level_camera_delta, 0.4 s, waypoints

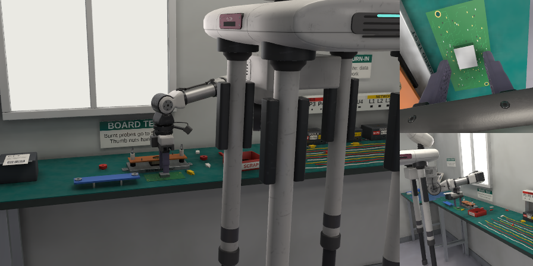R -121 483 1494, 0 100 1, 29 1 -96, 45. Base. Camera 520, 0 23 97, 100 -1 0

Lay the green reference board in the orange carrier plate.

R500520501500500501500 B500500500
